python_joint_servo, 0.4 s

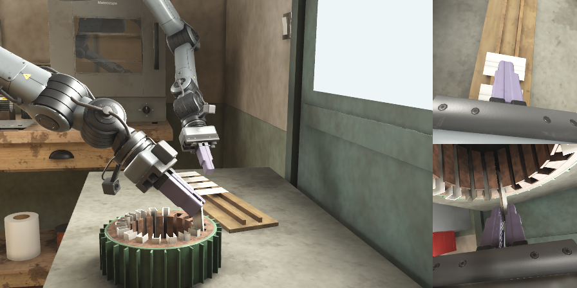R joints -4 46 -31 90 -1 -19 48, 505 -341 113, 76 12 -64, -16 99 0, 10. L joints 22 41 -83 96 5 -23 -138, 382 67 77, 49 -51 -71, -73 -69 -1, 0. Torso joints 651. Base. Camera 785 -1033 353, -32 93 -18, 94 33 1
right.servo_j([-0.063, 0.796, -0.546, 1.570, -0.025, -0.331, 0.836])
right.gripper.move(0.010)
left.servo_j([0.380, 0.722, -1.443, 1.679, 0.080, -0.406, -2.404])
left.gripper.move(0.000)
torso.move(0.651)
base.move(0.000, 0.000, 0.000)

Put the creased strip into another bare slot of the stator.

right.servo_j([-0.019, 0.768, -0.559, 1.514, -0.076, -0.350, 0.837])
right.gripper.move(0.007)
